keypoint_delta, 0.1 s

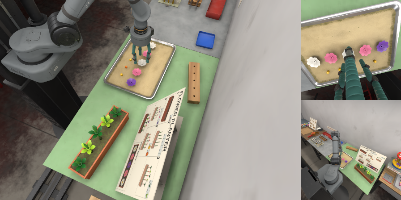R -29 809 708, -1 100 -1, 15 0 -99, 63. Base. Camera 871, 3 88 48, 100 -3 0

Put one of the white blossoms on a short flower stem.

R503510507502499501502501501 B500500500
